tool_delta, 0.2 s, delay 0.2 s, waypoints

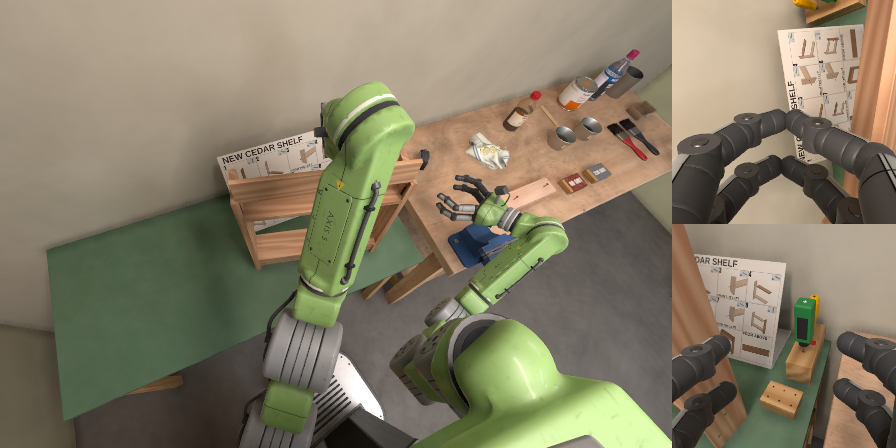R 405 698 453, -68 34 65, 69 1 72, 71, tips 18 -44 147, 18 44 147, -18 44 147, -18 -43 146. L 48 436 403, -7 74 66, 14 67 -73, 0, tips 19 7 147, 18 -5 147, -18 -8 147, -18 5 147. Base. Camera 1035, 10 90 43, 99 -11 0

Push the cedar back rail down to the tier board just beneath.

R500500500500500501501i500500500m500500500r500500500 L496538496493493499501t500496499i500505498m500506498r500496498 B501500500
